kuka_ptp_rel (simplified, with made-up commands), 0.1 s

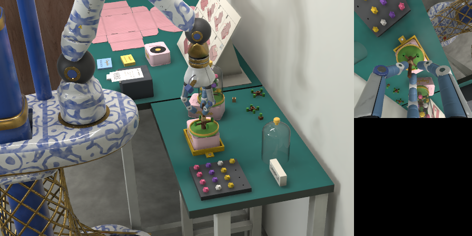R joints 16 14 -1 123 1 43 -135, 408 -101 138, 0 1 -100, -47 88 1, 23, tips 0 -20 147, 16 9 147, -17 10 147. Torso joints 524. Base. Camera 88 -1597 1053, 14 84 -53, 98 -19 -5

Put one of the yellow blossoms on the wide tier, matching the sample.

PTP_REL {A1 0.31, A2 -0.52, A3 -0.39, A4 -1.10, A5 0.08, A6 1.44, A7 0.80}
GRIP(22.6)
